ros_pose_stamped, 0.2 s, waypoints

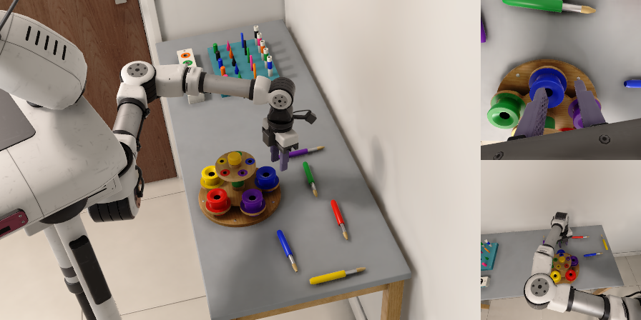R 720 62 120, -10 0 -100, -9 -100 0, 35. Base. Camera -9 -1046 1334, 36 65 -67, 83 -55 -10
pose: {position: {x: 0.7201, y: 0.0615, z: 0.1202}, orientation: {x: 0.998, y: -0.043, z: -0.049, w: 0.000}}
gripper: {position: 0.0349}
base: {forward: 0.0000, left: 0.0000, turn_left: 0.000}

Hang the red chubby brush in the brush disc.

pose: {position: {x: 0.7427, y: 0.0329, z: 0.1301}, orientation: {x: 0.990, y: 0.100, z: -0.097, w: 0.010}}
gripper: {position: 0.0399}
base: {forward: -0.0001, left: 0.0001, turn_left: 0.000}
